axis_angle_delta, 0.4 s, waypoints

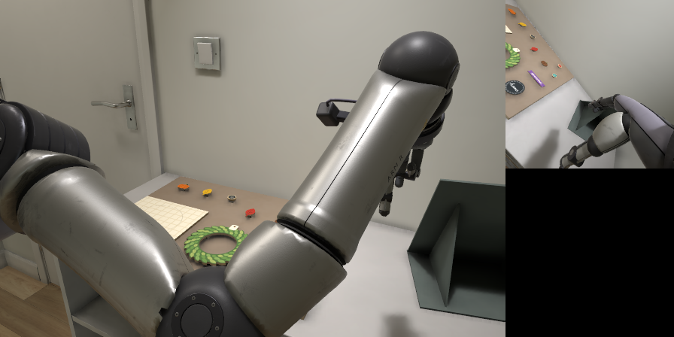R 327 -518 270, 0 0 -100, 100 0 0, 81, tips 13 -10 104, 20 87 105, 5 88 105, -8 34 56. Base. Camera -170 -552 495, 83 40 -38, 44 -90 0

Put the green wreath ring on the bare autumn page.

position: 1.4 5.4 -3.7; rotation: 0.00 0.00 1.00 13.1; gripper: 4.9; thumb: 0.0 2.1 0.1; index: 0.0 -1.5 0.1; middle: 0.0 -2.1 0.0; ring: 0.0 0.0 0.0
base: 0.0 0.0 0.0
